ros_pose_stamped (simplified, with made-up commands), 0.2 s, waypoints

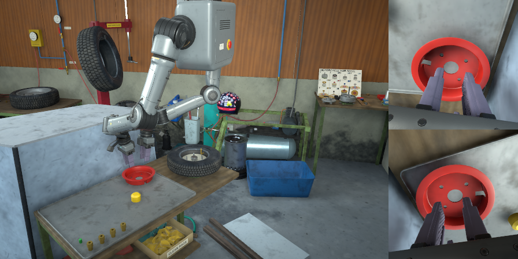R 329 52 116, 6 14 -99, -91 42 0, 30. L 368 136 115, -6 -14 -99, 91 -42 0, 30. Base. Camera -532 1296 837, 39 -85 -35, -91 -41 -1
right_pose: {position: {x: 0.3293, y: 0.0521, z: 0.1165}, orientation: {x: -0.538, y: 0.840, z: 0.042, w: 0.063}}
right_gripper: {position: 0.0305}
left_pose: {position: {x: 0.3679, y: 0.1363, z: 0.1153}, orientation: {x: 0.841, y: 0.536, z: -0.064, w: 0.041}}
left_gripper: {position: 0.0304}
base: {forward: 0.0000, left: 0.0000, turn_left: 0.000}

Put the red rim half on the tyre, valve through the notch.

right_pose: {position: {x: 0.3288, y: 0.0508, z: 0.0955}, orientation: {x: -0.538, y: 0.839, z: 0.041, w: 0.062}}
left_pose: {position: {x: 0.3674, y: 0.1350, z: 0.0943}, orientation: {x: 0.841, y: 0.535, z: -0.064, w: 0.041}}
base: {forward: 0.0002, left: -0.0002, turn_left: 0.000}
